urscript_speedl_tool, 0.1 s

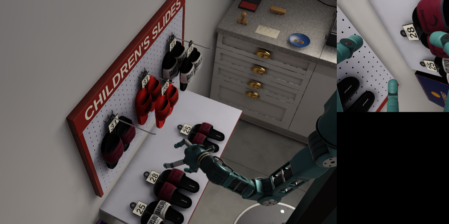R 21 1277 749, -63 71 31, -5 36 -93, 102, tips 0 -56 152, 57 33 152, -48 28 153. Camera 1444, -1 79 62, 100 1 0

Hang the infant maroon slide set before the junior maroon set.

speedl(in_tool([0.019, 0.092, 0.122, -0.36, 0.66, 0.03]), a=5)
rq_move(79)
set_thumb([0.000, 0.000, 0.000])
set_index([0.000, 0.000, 0.000])
set_middle([0.000, 0.000, 0.000])
